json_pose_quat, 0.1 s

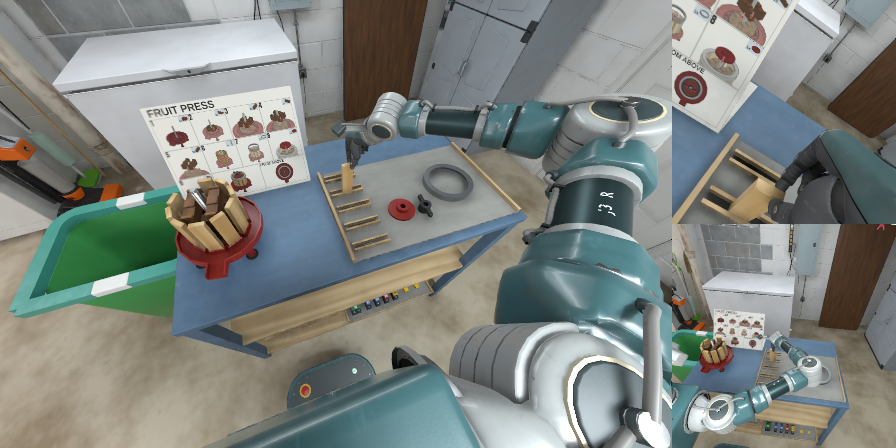R 620 -241 136, -1 10 -100, 100 -1 -1, 0, tips 15 37 124, 16 58 125, 6 44 71, -10 40 63, -21 39 56. Base. Head -18 55. Camera 122 -27 589, 54 -18 -82, -32 -95 0
{"arm": {"position": [0.620, -0.241, 0.136], "rotation": [0.038, -0.711, -0.701, -0.031], "gripper": 0.000, "thumb": [0.015, 0.037, 0.124], "index": [0.016, 0.058, 0.125], "middle": [0.006, 0.044, 0.071], "ring": [-0.010, 0.040, 0.063], "little": [-0.021, 0.039, 0.056]}, "base": [0.000, 0.000, 0.000], "head": [-0.322, 0.962]}

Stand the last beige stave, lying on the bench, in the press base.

{"arm": {"thumb": [0.018, 0.062, 0.113], "index": [0.021, 0.034, 0.114], "middle": [0.006, 0.044, 0.069], "ring": [-0.010, 0.040, 0.060], "little": [-0.020, 0.040, 0.055]}, "head": [-0.321, 0.961]}
